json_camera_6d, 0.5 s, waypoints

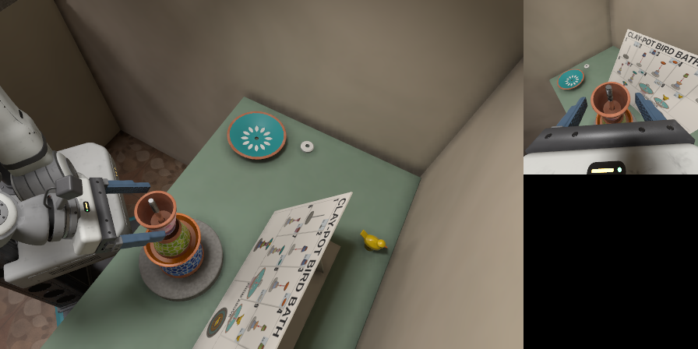R -195 64 603, 73 1 68, 40 80 -45, 88. Base. Camera 859, 3 -50 -86
{"arm": {"position": [-0.195, 0.064, 0.603], "rotation": [0.551, -0.599, -0.582, 0.400, 0.801, -0.445], "gripper": 0.088}, "base": [0.000, 0.000, 0.000]}

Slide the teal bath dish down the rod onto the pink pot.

{"arm": {"position": [-0.169, 0.043, 0.540], "rotation": [0.674, -0.348, -0.652, 0.215, 0.936, -0.278], "gripper": 0.037}, "base": [0.000, 0.000, 0.000]}
